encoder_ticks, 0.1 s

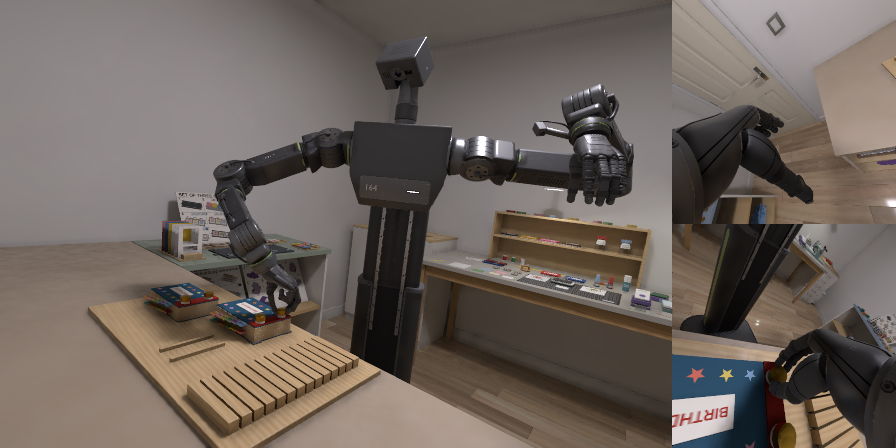R joints 40 62 -76 105 98 -62 -90, 326 -216 76, 0 -1 -100, -50 87 -1, 19, tips 13 24 104, 20 55 105, 6 56 104, -8 34 49, -18 34 43. L joints -48 82 72 133 80 -80 36, 396 360 419, 0 0 -100, -100 0 0, 81, tips 13 10 103, 18 -89 104, 3 -90 105, -11 -90 102, -24 -88 86. Torso joints 845. Base. Camera 1102 125 400, -95 -27 -12, -29 95 10
2503,2750,1187,3246,3168,1339,1019,19,13,24,104,20,55,105,6,56,104,-8,34,49,-18,34,43,1497,2985,2865,3558,2961,1133,2458,81,13,10,103,18,-89,104,3,-90,105,-11,-90,102,-24,-88,86,845,0,0,2048

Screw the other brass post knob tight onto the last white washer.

2413,2847,1205,3345,3066,1627,1386,4,14,36,100,19,51,103,5,50,103,-9,35,48,-17,35,43,1497,2986,2865,3557,2961,1134,2458,81,13,10,103,18,-89,104,3,-90,105,-11,-90,102,-24,-88,86,845,0,0,2048
